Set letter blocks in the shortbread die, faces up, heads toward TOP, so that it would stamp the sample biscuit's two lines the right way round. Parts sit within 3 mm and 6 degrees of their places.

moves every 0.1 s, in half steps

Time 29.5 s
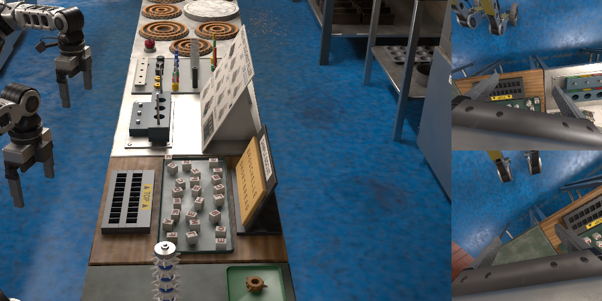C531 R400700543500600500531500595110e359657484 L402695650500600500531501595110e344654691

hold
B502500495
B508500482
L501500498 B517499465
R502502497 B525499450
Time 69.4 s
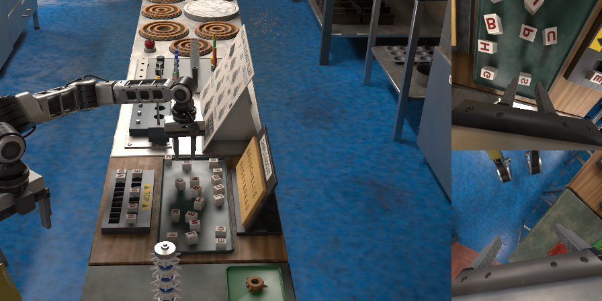C531 R404700500500600500562500578110e346657459 L475744652499600500401499486035e404699663

L506506502
hold
hold
hold
L498516499
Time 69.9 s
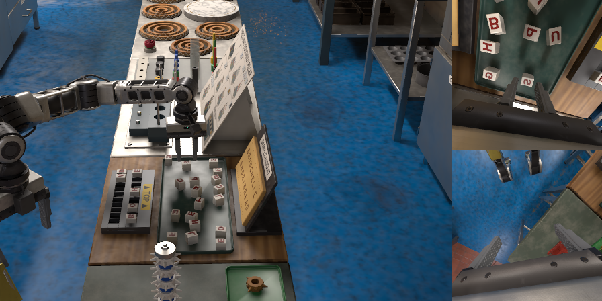C531 R404700500500600500562500578110e346657459 L476745652500600500401500486035e405699663

L498528499
L500524500500498500500
L500512500500498500465e499512497
L500504500
hold
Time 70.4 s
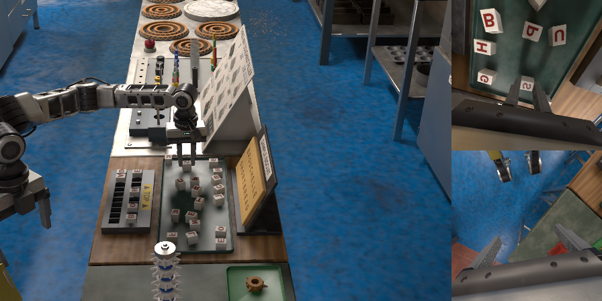C531 R404700500500600500562500578110e346657459 L475749652500600500401500485025e404701663

hold
L499498502
L499474502
L498450499500502500500
L497446491500512500500
L489458480500526500500
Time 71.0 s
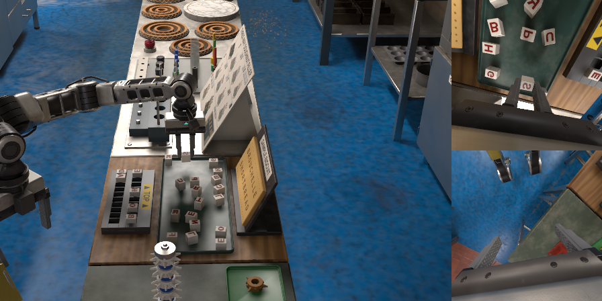C531 R404700500500600500562500578110e346657459 L475740651500600500400500491025e405700663

L477478462500550500500
L467492446500572500500
L459500430502592501500e483506507
L453502421501604503500e485502507
L451500417501608503500e493502503
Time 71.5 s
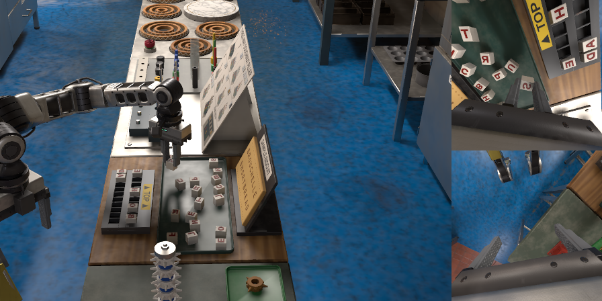C531 R404700500500600500562500578110e346657459 L465739634500600501422500563025e402702664

L451500417499610502500e496500502
L451500417499610502500e499498502
L451502417499610502500e506492499
L451500417500610500500e511486498
L452502418500610500500
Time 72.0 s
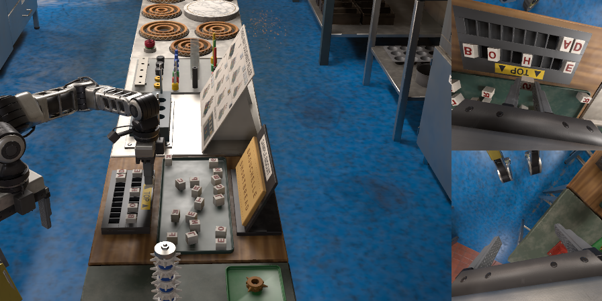C531 R404700500500600500562500578110e346656459 L451739613501600500512500599025e402700664

L452502418501610503500
L452500418501610503500
L451500417500610500500
L451502417500608500500
L456502426500598500500
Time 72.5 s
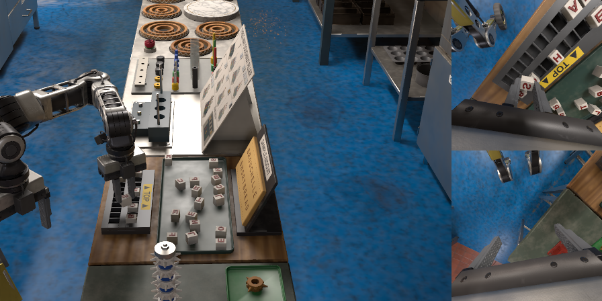C531 R404700500500600500562500578110e346657459 L438739591500600501590499544025e413692659

L464502436499584502500
L473500455499560502500
L483500471499538502500
L494504488500518500500
L498506496
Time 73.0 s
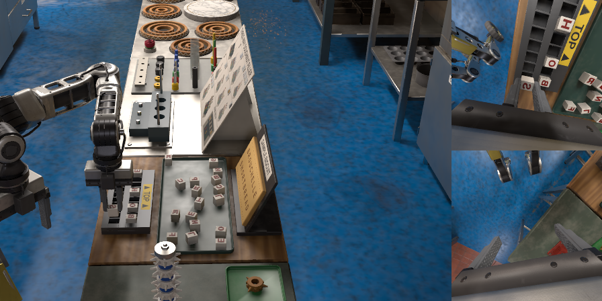C531 R404700500500600500562500578110e346657459 L433740582500600501600500504025e420684653

hold
hold
hold
L500514500
L500528500
L500530500498498499500
